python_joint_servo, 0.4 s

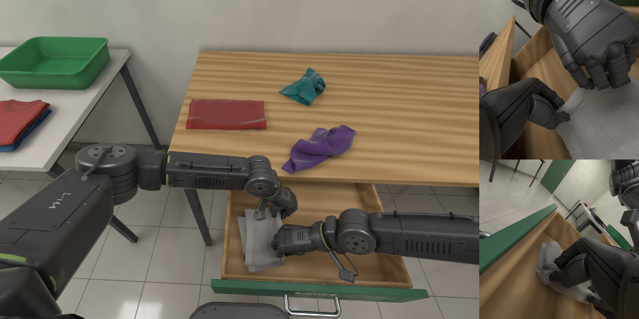R joints 61 62 -110 125 71 -19 -28, 293 -101 726, 1 17 -98, 7 98 17, 5, tips 12 27 105, 19 44 106, 3 44 107, -10 41 103, -24 43 92. L joints 66 12 -99 92 67 -48 -3, 397 -102 725, -1 14 -99, -7 99 14, 4, tips 14 -27 104, 19 -45 106, 3 -43 107, -11 -41 102, -24 -42 92. Torso joints 660. Base. Head 2 52. Camera 128 1 1323, 61 2 -79, 3 -100 0
right.servo_j([1.058, 1.079, -1.914, 2.190, 1.241, -0.332, -0.490])
right.gripper.move(0.005)
right.move_thumb(0.012, 0.027, 0.105)
right.move_index(0.019, 0.044, 0.106)
right.move_middle(0.003, 0.044, 0.107)
right.move_ring(-0.010, 0.041, 0.103)
right.move_little(-0.024, 0.043, 0.092)
left.servo_j([1.146, 0.218, -1.727, 1.599, 1.164, -0.843, -0.052])
left.gripper.move(0.004)
left.move_thumb(0.014, -0.027, 0.104)
left.move_index(0.019, -0.045, 0.106)
left.move_middle(0.003, -0.043, 0.107)
left.move_ring(-0.011, -0.041, 0.102)
left.move_little(-0.024, -0.042, 0.092)
torso.move(0.660)
base.move(0.000, 0.000, 0.000)
head.move(0.034, 0.906)

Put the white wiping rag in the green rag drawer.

right.servo_j([1.056, 1.083, -1.914, 2.189, 1.238, -0.330, -0.492])
right.gripper.move(0.038)
right.move_thumb(0.012, 0.013, 0.104)
right.move_index(0.017, 0.065, 0.104)
right.move_middle(0.003, 0.064, 0.105)
right.move_ring(-0.010, 0.064, 0.102)
right.move_little(-0.024, 0.064, 0.092)
left.servo_j([1.147, 0.214, -1.726, 1.595, 1.167, -0.845, -0.054])
left.gripper.move(0.038)
left.move_thumb(0.013, -0.014, 0.104)
left.move_index(0.017, -0.065, 0.104)
left.move_middle(0.003, -0.064, 0.105)
left.move_ring(-0.010, -0.063, 0.102)
left.move_little(-0.023, -0.064, 0.092)
